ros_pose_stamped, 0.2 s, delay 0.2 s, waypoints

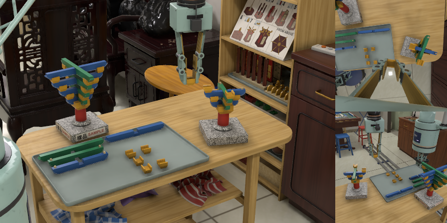R 809 349 283, -1 0 -100, 97 -25 -1, 27. Base. Camera -79 -1015 923, 46 78 -43, 86 -51 -1
pose: {position: {x: 0.8088, y: 0.3493, z: 0.2835}, orientation: {x: -0.790, y: -0.614, z: 0.004, w: 0.002}}
gripper: {position: 0.0273}
base: {forward: 0.0000, left: 0.0000, turn_left: 0.000}

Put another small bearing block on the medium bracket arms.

pose: {position: {x: 0.9031, y: 0.3516, z: 0.3135}, orientation: {x: -0.809, y: -0.588, z: 0.001, w: 0.000}}
gripper: {position: 0.0004}
base: {forward: -0.0002, left: -0.0004, turn_left: 0.000}
